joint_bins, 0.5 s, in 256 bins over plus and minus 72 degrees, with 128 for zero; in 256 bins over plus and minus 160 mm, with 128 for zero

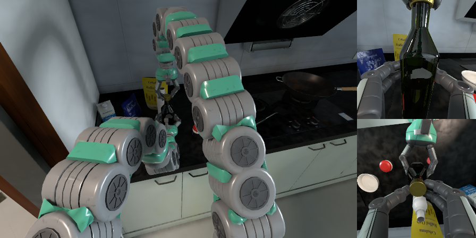R joints 10 14 -2 11 3 31 -84, 706 -288 269, 0 1 -100, 23 97 1, 21, tips 0 -18 144, 12 22 146, -12 18 145. L joints -53 18 8 28 17 -26 77, 698 -281 149, 93 -37 -3, -37 -93 0, 54, tips 0 36 145, 12 -34 146, -12 -34 146. Camera 27 -35 750, 69 -32 -65, -42 -91 0

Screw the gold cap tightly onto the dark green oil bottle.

130 128 127 128 129 128 203 13 128 127 129 128 129 128 128 129 129 128 128 128 128 128 128 128 79 128 128 128 128 128 128 128 128 128
